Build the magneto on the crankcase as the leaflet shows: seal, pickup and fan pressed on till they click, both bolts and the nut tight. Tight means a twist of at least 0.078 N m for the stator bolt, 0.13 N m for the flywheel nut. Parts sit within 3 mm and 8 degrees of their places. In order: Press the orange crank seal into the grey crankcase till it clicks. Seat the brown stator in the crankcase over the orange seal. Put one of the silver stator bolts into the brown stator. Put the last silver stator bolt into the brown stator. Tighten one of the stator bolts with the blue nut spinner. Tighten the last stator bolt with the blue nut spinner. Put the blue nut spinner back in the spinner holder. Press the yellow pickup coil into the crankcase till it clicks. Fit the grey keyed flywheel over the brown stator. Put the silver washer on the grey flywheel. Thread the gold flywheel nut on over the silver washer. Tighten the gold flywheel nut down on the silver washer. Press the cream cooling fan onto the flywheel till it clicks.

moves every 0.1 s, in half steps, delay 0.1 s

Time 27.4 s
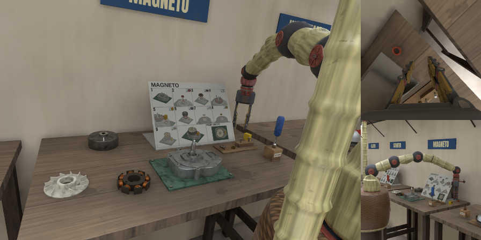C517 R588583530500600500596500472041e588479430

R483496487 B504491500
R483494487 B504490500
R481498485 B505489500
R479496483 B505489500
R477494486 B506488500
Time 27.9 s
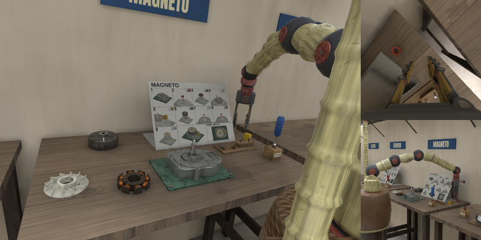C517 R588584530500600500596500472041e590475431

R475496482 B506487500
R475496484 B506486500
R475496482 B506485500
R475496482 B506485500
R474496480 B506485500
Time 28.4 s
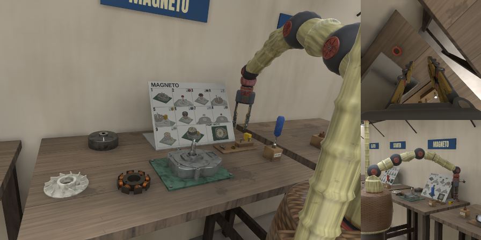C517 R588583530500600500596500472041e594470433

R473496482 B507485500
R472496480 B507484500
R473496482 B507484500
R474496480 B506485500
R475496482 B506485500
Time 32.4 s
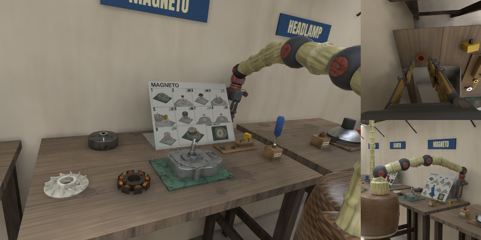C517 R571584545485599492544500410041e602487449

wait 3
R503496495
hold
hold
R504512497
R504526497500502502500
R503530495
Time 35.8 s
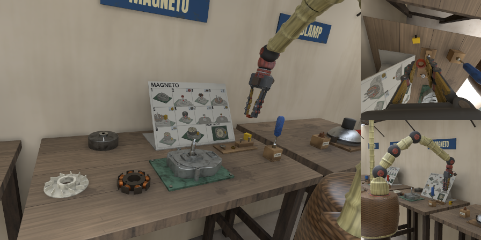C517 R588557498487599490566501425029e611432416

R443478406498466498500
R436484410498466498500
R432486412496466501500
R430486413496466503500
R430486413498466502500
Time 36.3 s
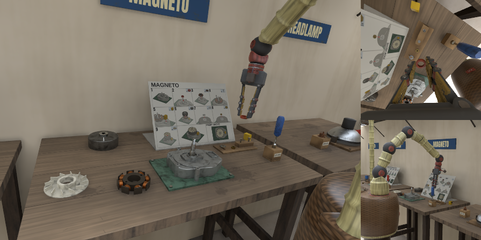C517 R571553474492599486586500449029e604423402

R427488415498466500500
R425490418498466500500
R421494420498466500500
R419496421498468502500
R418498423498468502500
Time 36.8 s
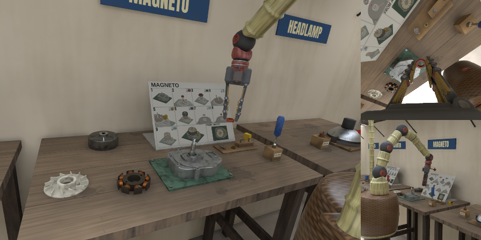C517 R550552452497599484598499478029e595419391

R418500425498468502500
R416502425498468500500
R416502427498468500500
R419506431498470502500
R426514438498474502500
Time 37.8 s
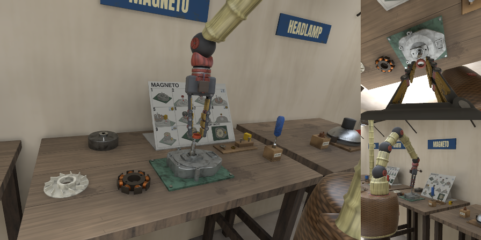C517 R520560427503598482599500517029e578424384

hold
R497498505
R494502511
R495508509
R500516502
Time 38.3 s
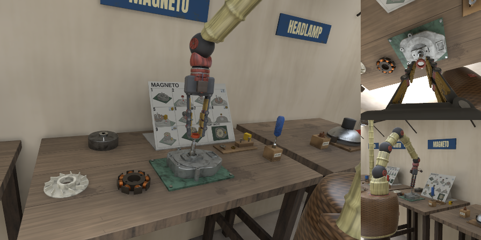C517 R519561428503598482599500517029e576425386

R502524498
R503530495
R502532498
R500530498
R502522498
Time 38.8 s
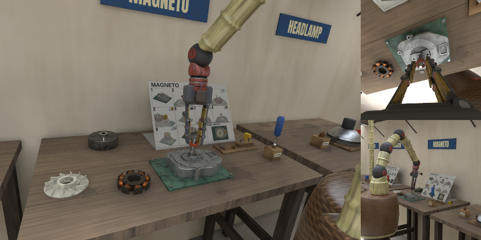C517 R519569428503598482599500517029e574428388

R502514498
R504508497
R504506497
hold
hold
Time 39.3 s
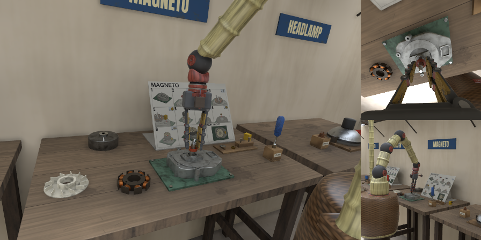C517 R519573428503598482599500517029e572431390

hold
hold
hold
R502496500
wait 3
R502504498
R502512498
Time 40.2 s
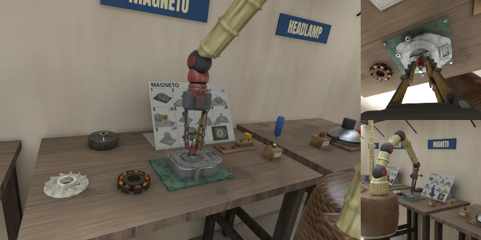C517 R519574428503598482599500517029e572431390

R502514498
R502508500
R502506500
R502506500
hold
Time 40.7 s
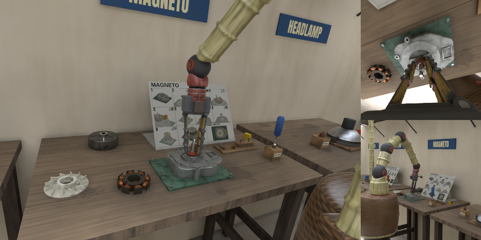C517 R518577428503598482599500517029e570433391

hold
hold
R502498500500500500510
R502498500500500500506e488502510
Re490506510
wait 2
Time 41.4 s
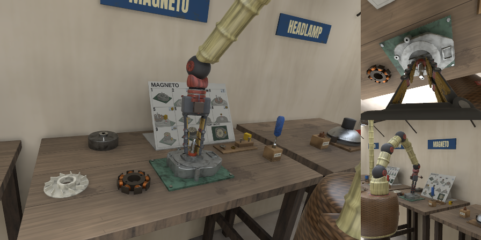C517 R518578428503598482599500517031e570433392

hold
R503492493506500501500
R503488491517500503500
R503484491523500504500
R505486491523500504500
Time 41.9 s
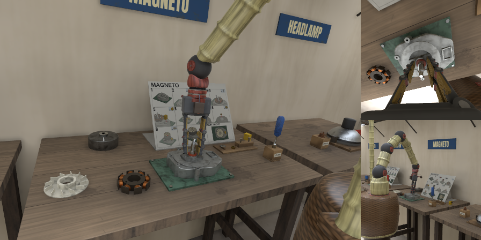C517 R518577428502599490599500517035e572429387

R503492493517500503500
R502496498509500503500
hold
hold
R502496498500500500487
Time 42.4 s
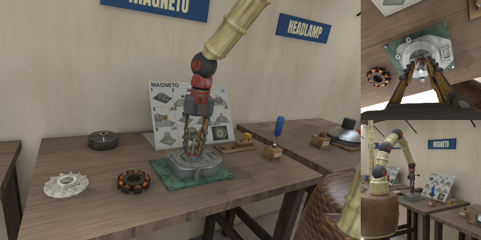C517 R519576427500600500599500517035e573427383

hold
hold
hold
hold
hold
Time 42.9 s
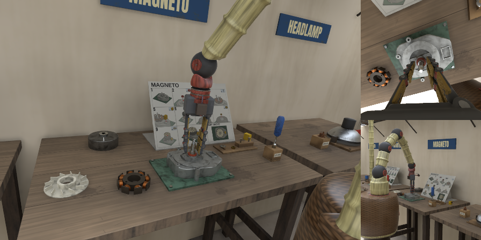C517 R519576427500600500599500517032e573427383

hold
hold
R504502497
R504512497
R502520498
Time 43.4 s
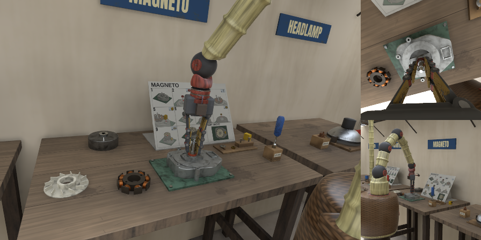C517 R519577427500600500599500517022e572428384

R502524500
R502528500
hold
R502520500
R502506498
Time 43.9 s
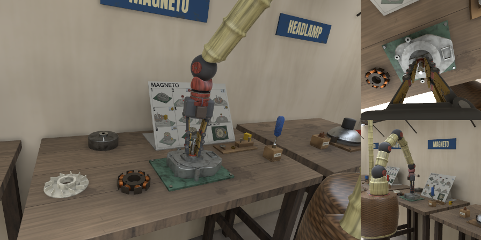C517 R519578427500600500599500517023e571429385

R502494498500500500513
R504482497
R506478497
hold
hold
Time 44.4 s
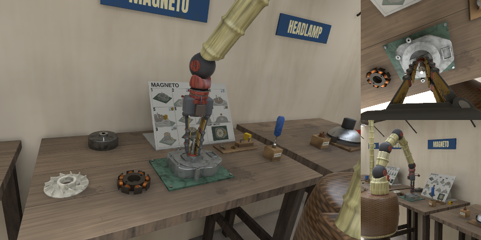C517 R519576427500600500599500516026e573427383

R502496498
hold
hold
hold
R502486498504498501500
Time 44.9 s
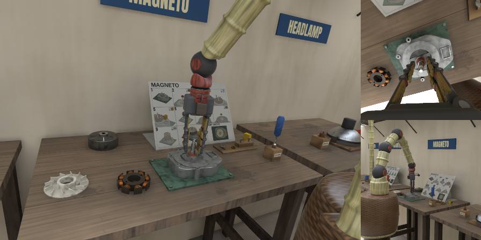C517 R519575427500600500599500517036e573427383

R502478498509498503540
R502474498515496506540
R502472498519494507540
R499470494521492506540
R498468490521490506540
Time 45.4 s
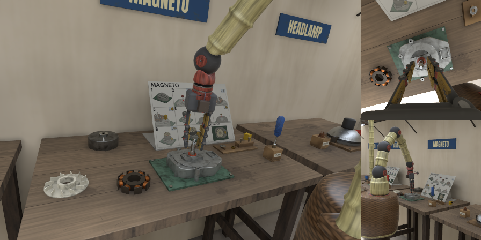C517 R518570427496599512598502520043e578421376

R493468485521488506540
R490470477523486506540
R486480468523484506540
R483488458522480508540
R479498449520476509533
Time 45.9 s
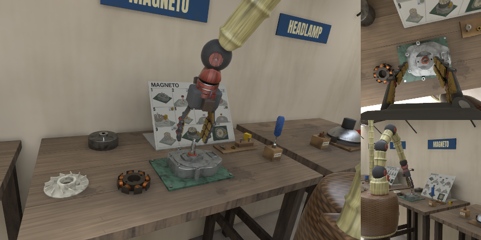C517 R515564421487594531594502534086e584418364

R476506443517472507500
R470512442515468506500e494522475
R464514443511466504500
R459516448507464503500
R451516454502462502500
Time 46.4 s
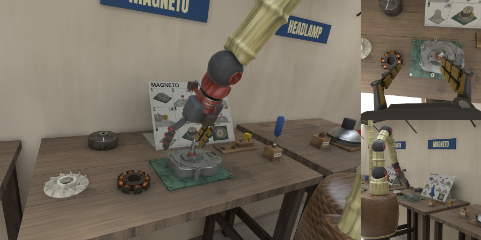C517 R507567407472588539581500559115e585422357

R447516461498462502500
R440516470496462501500
R434514481496462501500
R429516486496462503500
R423518489499464504500
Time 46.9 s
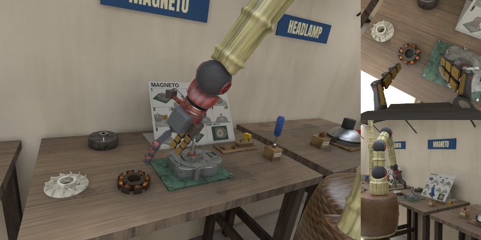C517 R490573398460588525555501584115e573426361

R424520493501466506500
R444528495505472507500
R471534497507482507500
R492518499505492505500
R500500502
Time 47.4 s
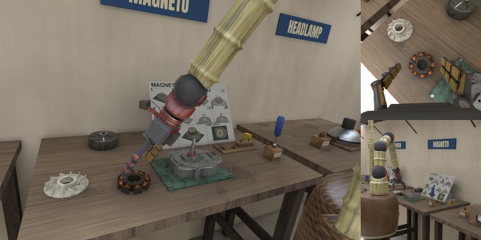C517 R475582396452586517532500595115e568438363

R500496502500500502500
hold
hold
R503512504
R503526508
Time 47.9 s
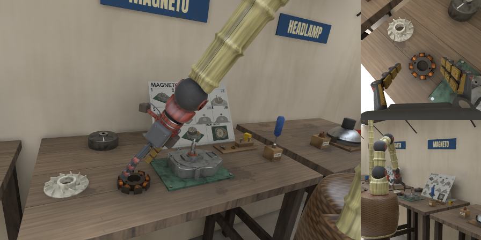C517 R475582397451586517532500595115e568439363

R503532506
R500528500500500500471
R502526498
R502522498
R502510498
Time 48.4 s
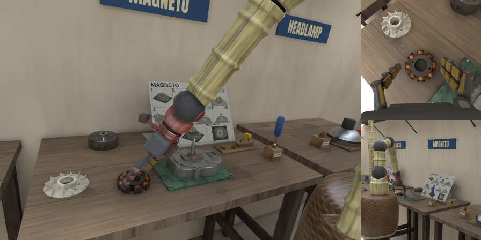C517 R475592398452586516532500595115e567448364

R504500497
hold
hold
hold
hold
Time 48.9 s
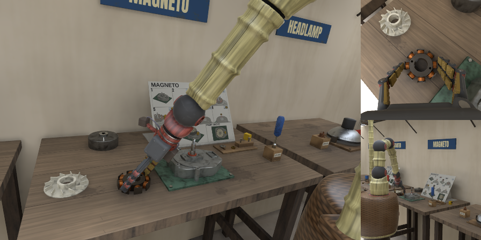C517 R475593398451586517532500595099e568448364

R504468501500502500500
R509438505500506500500
R521410515500508502500
R543402523500512500500
R559408537500514502500
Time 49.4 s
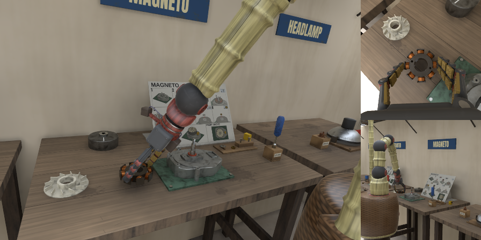C517 R477583399452586518536500593099e570439363

R571424547502516500500
R578436552502516500500
R576436552500518500500
R578436552500518500500
R578438552502518500500
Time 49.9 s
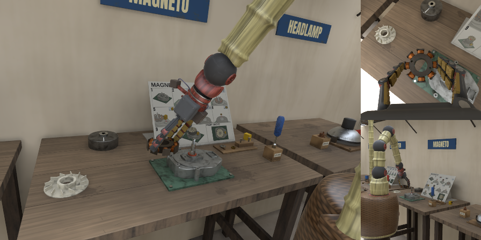C517 R498563412456586525550501586099e586417364

R578440553502518500500
R578448550502516500500
R562478540502514500500
R546510531502512500500
R530532519500510500500
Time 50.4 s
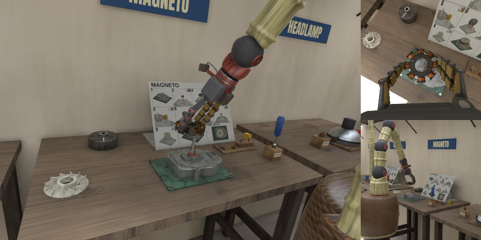C517 R517555425460586532562500579099e596412364

R515544507500506500500
R506550501502506500500
R502548498
R502534498
R504512499
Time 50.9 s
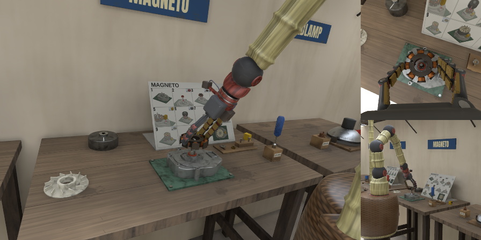C517 R519570426462586534566500575099e596426364

hold
R502492500
hold
hold
hold
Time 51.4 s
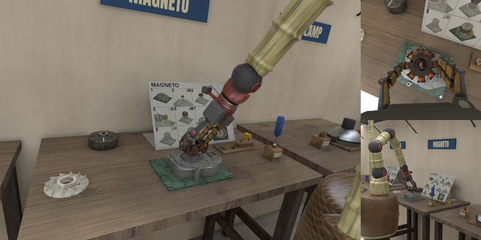C517 R520571427462586534566500575099e596427364

hold
R502490498
hold
hold
hold
R504506499
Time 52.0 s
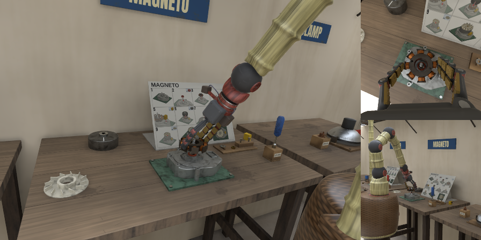C517 R519571427462586534566500575099e596427364

R504516499
R504520499
R504514497
R504510497
R504504497
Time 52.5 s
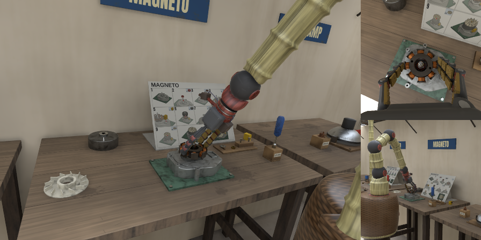C517 R520577427462586534566500575099e596433364

R504504497
R504506497
hold
hold
R502494498
hold
